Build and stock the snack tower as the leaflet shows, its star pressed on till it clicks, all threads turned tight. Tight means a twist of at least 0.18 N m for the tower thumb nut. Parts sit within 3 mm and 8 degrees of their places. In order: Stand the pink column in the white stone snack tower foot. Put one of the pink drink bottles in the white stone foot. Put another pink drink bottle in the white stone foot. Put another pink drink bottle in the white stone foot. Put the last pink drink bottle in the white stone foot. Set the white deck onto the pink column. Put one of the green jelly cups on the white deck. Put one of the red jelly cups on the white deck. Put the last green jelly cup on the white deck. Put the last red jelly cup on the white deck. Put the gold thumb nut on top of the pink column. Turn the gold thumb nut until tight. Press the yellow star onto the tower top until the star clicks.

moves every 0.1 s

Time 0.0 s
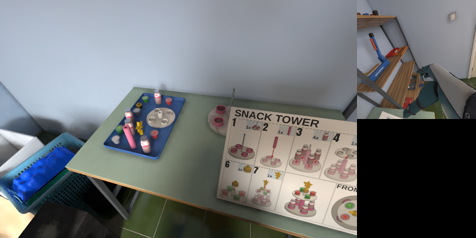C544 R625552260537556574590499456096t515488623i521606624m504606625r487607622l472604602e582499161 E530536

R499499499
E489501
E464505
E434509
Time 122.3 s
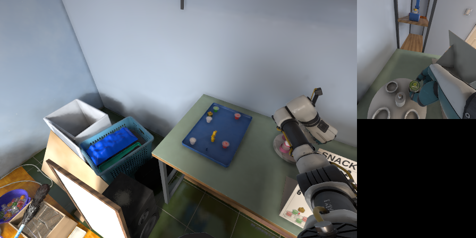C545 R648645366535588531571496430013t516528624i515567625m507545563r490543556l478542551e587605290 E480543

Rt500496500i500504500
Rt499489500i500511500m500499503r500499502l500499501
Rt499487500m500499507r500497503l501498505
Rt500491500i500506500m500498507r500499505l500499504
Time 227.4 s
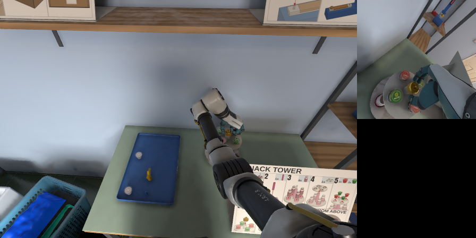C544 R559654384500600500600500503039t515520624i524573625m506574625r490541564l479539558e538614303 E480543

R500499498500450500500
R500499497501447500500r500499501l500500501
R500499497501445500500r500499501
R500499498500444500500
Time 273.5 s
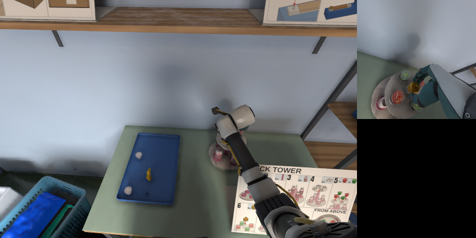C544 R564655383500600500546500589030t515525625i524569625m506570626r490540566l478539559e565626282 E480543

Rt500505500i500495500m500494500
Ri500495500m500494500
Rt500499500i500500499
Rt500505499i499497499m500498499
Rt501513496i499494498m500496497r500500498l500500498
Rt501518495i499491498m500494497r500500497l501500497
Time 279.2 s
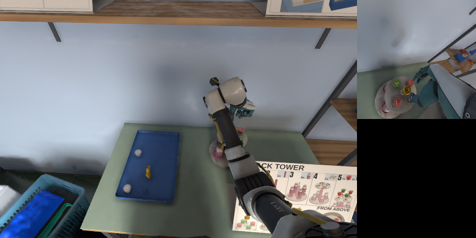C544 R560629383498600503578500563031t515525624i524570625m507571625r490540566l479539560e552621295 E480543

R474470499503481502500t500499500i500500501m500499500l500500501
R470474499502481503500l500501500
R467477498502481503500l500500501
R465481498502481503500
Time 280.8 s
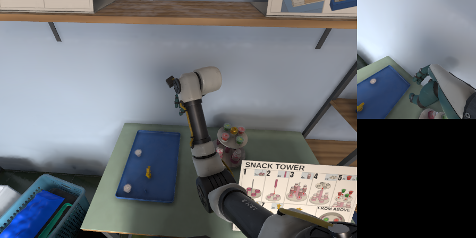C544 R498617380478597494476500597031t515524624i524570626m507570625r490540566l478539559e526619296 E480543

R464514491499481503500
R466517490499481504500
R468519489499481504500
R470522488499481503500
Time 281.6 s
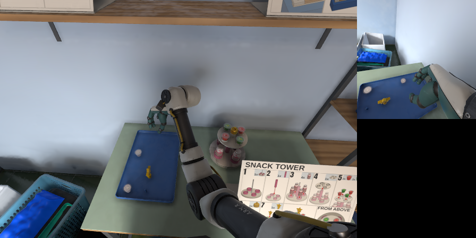C544 R474637370478595476427500569031t515524624i524570626m507570625r490540566l478539559e519620292 E480543

R482531484498481502500
R484532484498481502500
R487532484498481502500
R489533483497481502500
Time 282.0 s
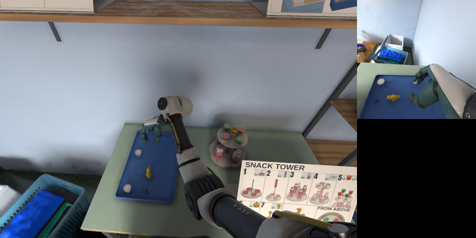C544 R468651363484593467411500545031t515524624i524570626m507570625r490540566l478539559e518620292 E480543

R491533483497481502500
R493534482497481501500
R494534482498481501500
R495531483498483501500
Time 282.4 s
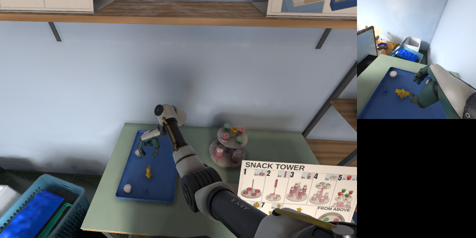C544 R465666356492591460402500519031t515524624i524570626m507570625r490540566l478539559e516616296 E480543

R496525485498486501500
R498514489499491500500
R500504493
hold
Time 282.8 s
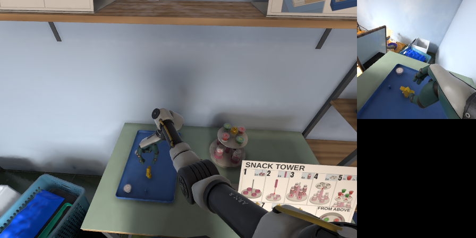C544 R465672353496591458400500508031t515524624i524570626m507570625r490540566l478539559e514612299 E480543

hold
hold
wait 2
R500510492
R500522487
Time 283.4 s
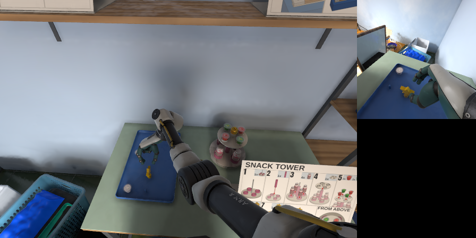C544 R465673353496591458400500508031t515524624i524570626m507570625r490540566l478539559e514612299 E480543

R500526484
R500521486
R500512489
hold
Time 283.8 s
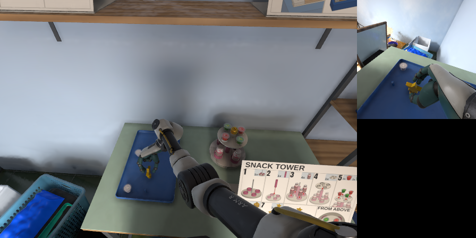C544 R465683349496591458400500508031t515524624i524570626m507570625r490540566l478539559e513614297 E480543

hold
hold
Rt500504500i500493499m500496500
hold
Rm500496500
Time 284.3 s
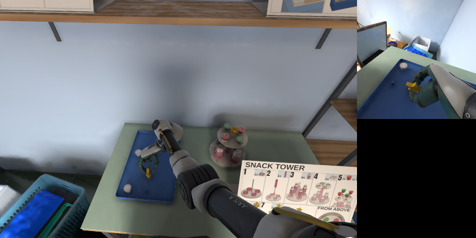C544 R465683349496591458400500508025t515526624i524565625m507567625r490540566l478539559e513614297 E480543

Rt500503500i500496500m500496500
Rt500503500i500496500m500496500
Rt500503500m500496500
Rt500503500i500496500m500496500
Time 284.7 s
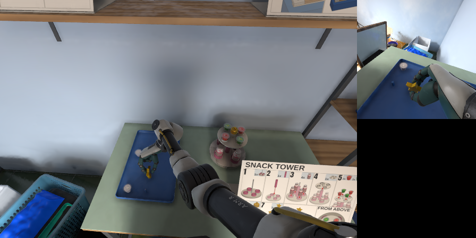C544 R465683349496591458400500508017t515530624i524561625m507563625r490540566l478539559e513614297 E480543

Rt500503500i500496500m500496500
Rt500504500i500496500m500496500
Ri500495500m500496500
Rt499504500i500495500m500496500
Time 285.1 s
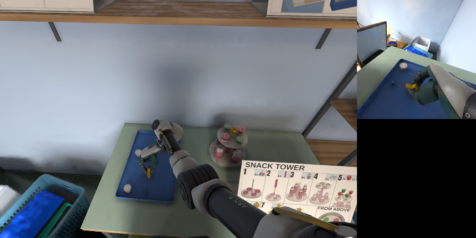C544 R465683349496591458400500508010t516532624i524557625m507559625r490540566l478539559e513614297 E480543

Rt500502500i500499500m500499500
Rt500508497i499498498m499498498r500500498l501500499
Rt501514495i498496497m499496497r500500497l501500497
R500490496t501514495i498494497m499494497
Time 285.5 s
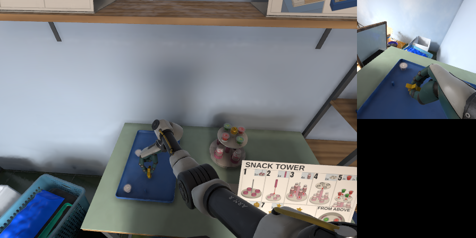C544 R465683349496591458400500508008t515534624i524557625m506558625r490540565l479539558e513614297 E480543

R500476497i499493498r500500497
R501466498500503500500r500500497l501501498
R504461499500509500500l501501498
R507460499500514500500r500500497l501501498
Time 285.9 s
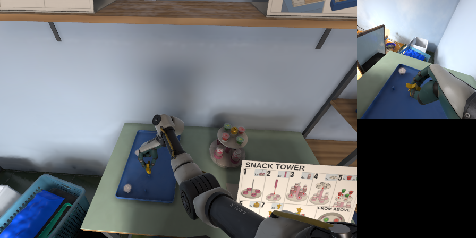C544 R465671349494591459401500514008t515535624i524556625m506558625r490540561l479540555e515619291 E480543

R513459501499517500500l500500498
R519457504499518500500
R526457506499519500500i498493497r500501497l500500498
R530460507499520500500
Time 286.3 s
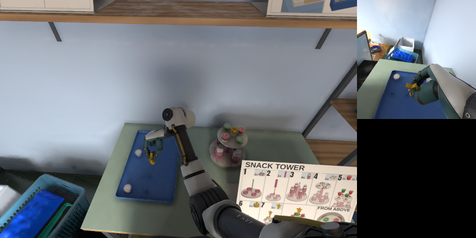C544 R472654351483591461408500539007t515535624i524556625m506558625r490540559l479540553e523626286 E480543

R534463509499520500500
R536465510500519500500r500501499l500501499
R538468511500519500500
R540472510499519500500
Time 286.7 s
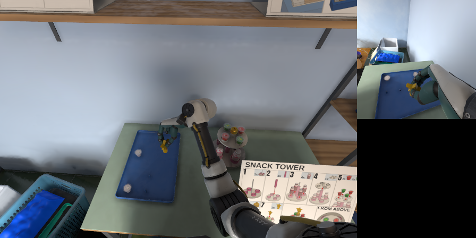C544 R487639356473591468423500564007t515535624i523556625m506558625r490542557l478541552e538628286 E480543

R541474511500519500500r499501499l500501499
R543476511500520500500
R543478512500519500500
R544479512500519500500
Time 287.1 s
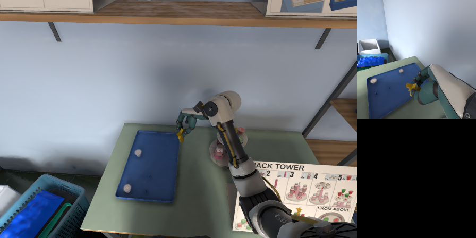C544 R505629362465591476444500583007t515535624i523556625m506558625r490542556l478542551e558625286 E480543

R544481512500519500500
R546484512500520500500
R546487512500520500500
R547489512500520500500
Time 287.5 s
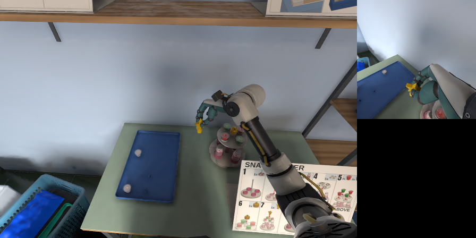C544 R524623369460591487470500595007t515535624i523556625m506558625r490542556l478542551e581616284 E480543

R548492512500519500500
R548495512500519500500
R548500512500520500500
R548504511501520500500
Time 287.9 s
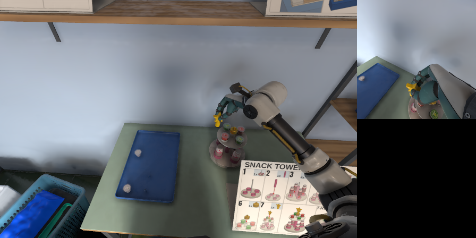C544 R543621376457590499498501600007t515535624i523556625m506558625r490542556l478542551e599602280 E480543

R547511510501520500500
R544516510500519500500
R537518508500517500500
R527517505500514499500
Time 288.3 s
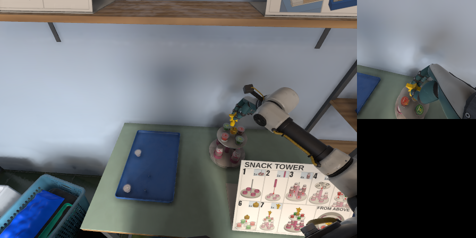C544 R561627382458590510525501597007t515535624i523556625m506558625r490542556l478542551e606595276 E480543

R515511500501508499500
hold
hold
R501498497
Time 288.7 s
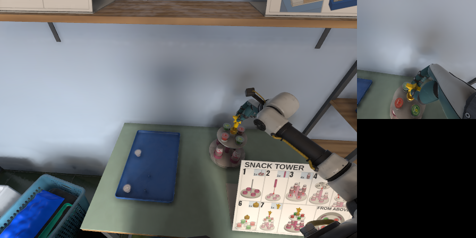C544 R565631383460590513532500595007t515535624i523556625m506558625r490542556l478542551e606597275 E480543

R501498497500501500500
hold
hold
hold
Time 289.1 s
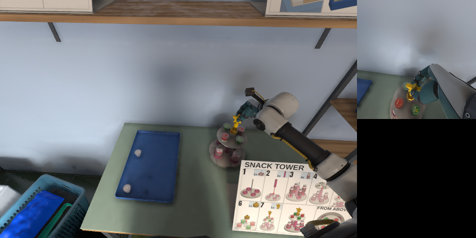C544 R565631383459590513532500595007t515535624i523556625m506558625r490542556l478542551e605597275 E480543

R500500498499503499500
R500503499498506499500
R499505499
R500506498500502500500
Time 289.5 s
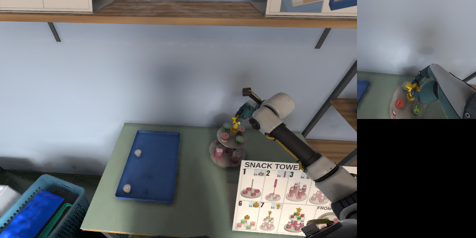C544 R564633384461591514537502593007t515535624i523556625m506558625r490542556l478542551e601603275 E480543

R501507498500501500500
R501507497
R501504497
hold
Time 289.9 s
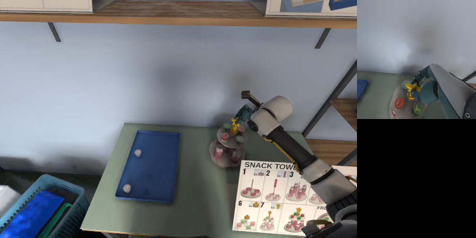C544 R565636384461591514538502593007t515535624i523556625m506558625r490542556l478542551e599605275 E480543

hold
Rt501514496i499491497m500493497
Rt502523491i498487495m500489495
Rt502525490i497486494m500488494
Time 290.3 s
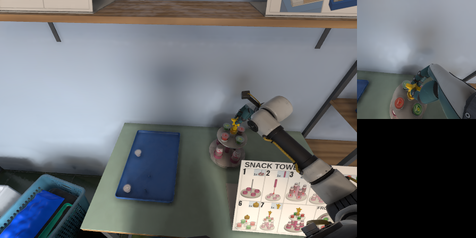C544 R565636384461591514538502593007t515535624i524556625m507557625r490542556l478542551e599605275 E480543

R500499498t502526489i497486494m499488494
R500502498r500501500
R500506497
R501509497
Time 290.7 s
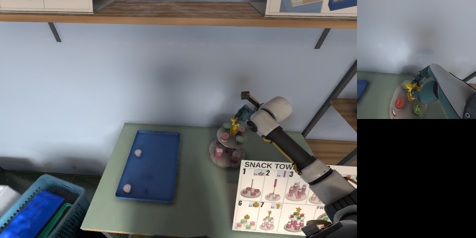C544 R564636384461591514537502593006t515535624i524555625m506557624r490543556l478542551e599606276 E480543

R501512498
R501515498
R501517497t503526489i497487495
R502517497
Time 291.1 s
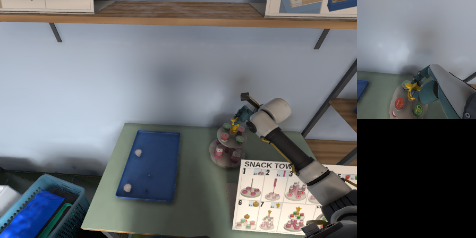C544 R565637385461591515537501593006t516535624i525555625m506556624r490543556l478542551e598607276 E480543

hold
hold
R501507497
R501502497
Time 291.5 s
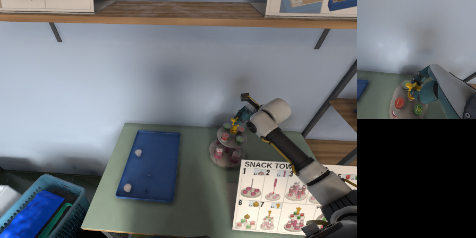C544 R565638385461591514537501593006t516534624i525555625m506556624r490543556l478542551e598607276 E480543

R501497497
R501494497
R500494497
R500494497
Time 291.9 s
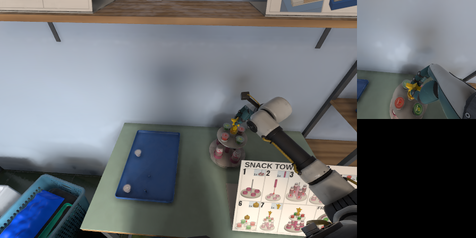C544 R564637383461591513538503593006t515534624i525555625m506556624r490543556l478542551e599606275 E480543

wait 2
Rt502514495i498494497m500494497
Rt501500500i500499500m500499500
Rt500498500i500502500m500502500
Rt500496500i500504500m500504500
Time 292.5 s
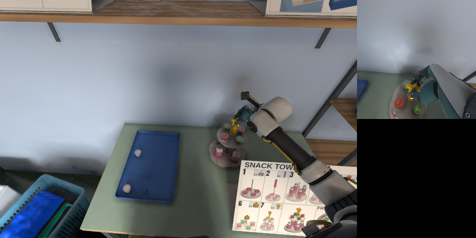C544 R564636384461591514538502593010t515532624i525556625m506557625r490543556l478542551e599606275 E480543

Rt500491500i501513500m500511500r500499502l500499501
Rt500489500i500515500m500512500r500500504l501497503
Rt500493500i499511500r500499505l500499504
Rt500498500r500497505l500499503
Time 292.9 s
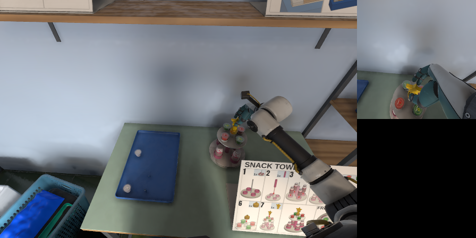C544 R564636384461591514538502593032t515522624i525570625m506569625r490543560l478540553e599606275 E480543

Ri499500500m500501501r500497504l501499506
Rr500498503
Rr500500502
Rr500500502
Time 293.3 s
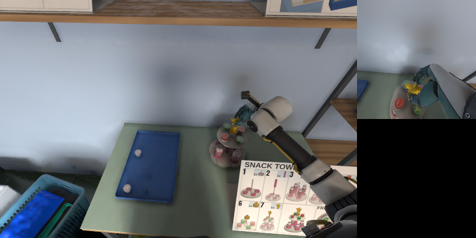C544 R564636384461591514538502593032t515523624i524570625m506570626r490540565l479539559e599606275 E480543

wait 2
Rr500501501
hold
R502492497
R504482496
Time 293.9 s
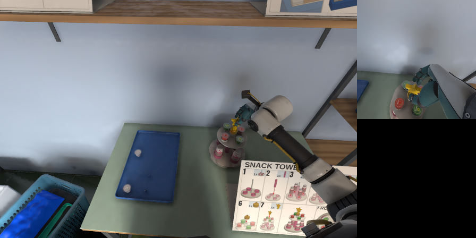C544 R565634384461591514538502593032t515523624i524570625m506570626r490540566l479539559e600605275 E480543

R504473494
R503469491
R494473487
R483482483
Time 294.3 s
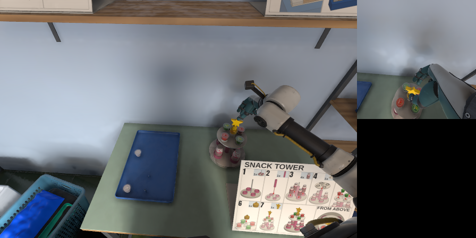C544 R563624381461591514538502593032t515523624i524570625m506570626r490540566l479539559e607593276 E480543

R472489480
R466492478
R468490479
R476488482
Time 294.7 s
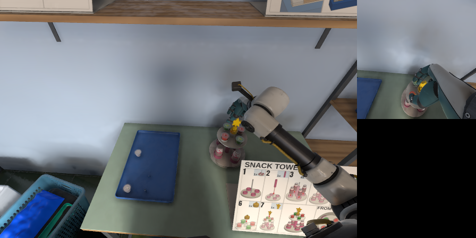C544 R550620373461591514538502593032t515523624i524570625m506570626r490540566l479539559e601603276 E480543

R486489488
hold
R500498497
hold
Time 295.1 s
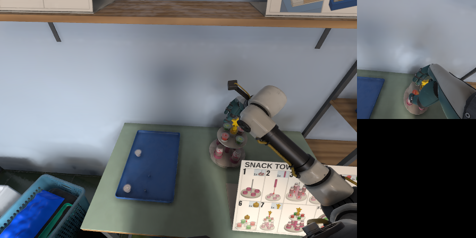C544 R547618372461591514538502593032t515523624i524570625m506570626r490540566l479539559e598606276 E480543

hold
hold
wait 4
R503499497
hold
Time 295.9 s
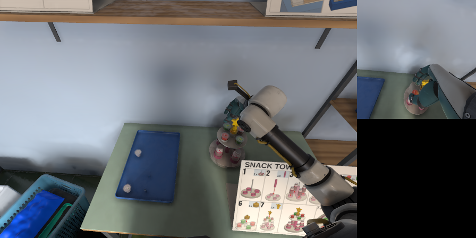C544 R547618371461591514538502593032t515523624i524570625m506570626r490540566l479539559e598606276 E480543

hold
hold
hold
hold
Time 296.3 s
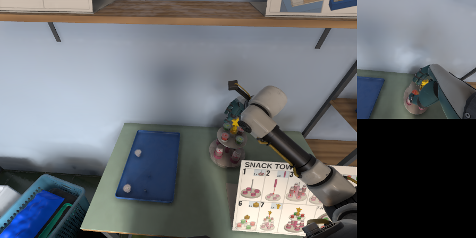C544 R548618371461591514538502593032t515523624i524570625m506570626r490540566l479539559e599605276 E480543

hold
hold
hold
hold
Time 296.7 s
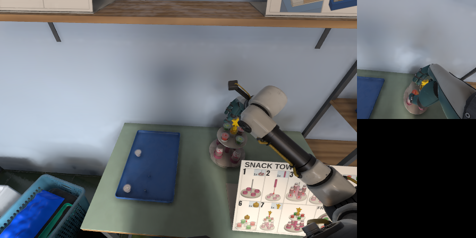C544 R548618371461591514538502593032t515523624i524570625m506570626r490540566l479539559e599605276 E480543

done
